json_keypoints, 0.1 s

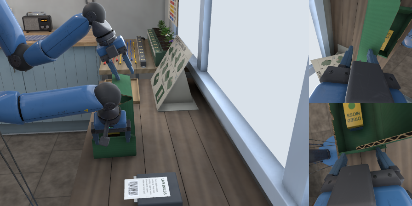R 507 -47 944, 0 48 -88, 100 0 0, 89. L 559 112 1114, 39 0 -92, -92 0 -39, 45. Base. Camera 547 -899 1447, 11 91 -41, 99 -12 -1
{"right": {"points": [506.6, -105.2, 1048.9, 452.2, -47.5, 943.5, 561.5, -47.3, 943.9]}, "left": {"points": [511.7, 111.6, 1224.6, 529.2, 111.6, 1101.5, 588.7, 111.6, 1127.0]}, "base": [0.0, 0.0, 0.000]}

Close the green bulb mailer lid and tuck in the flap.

{"right": {"points": [505.3, -103.5, 1040.9, 451.0, -47.3, 934.7, 560.1, -47.3, 935.0]}, "left": {"points": [502.5, 111.9, 1206.3, 519.7, 111.9, 1083.2, 579.4, 112.0, 1108.6]}, "base": [-0.1, 0.1, 0.000]}
